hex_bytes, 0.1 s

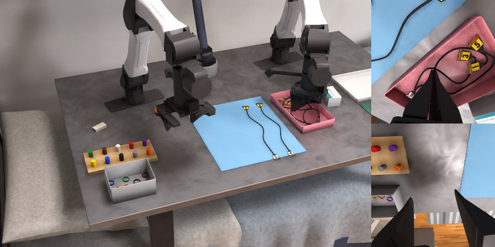R -24 800 1098, 3 100 -7, 88 0 47, 75. L 340 895 1307, 1 100 -5, 54 3 84, 3. Camera 919, 0 59 81, 100 1 0

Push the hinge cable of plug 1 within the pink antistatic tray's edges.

800800800800800800000800800800800800800F8C
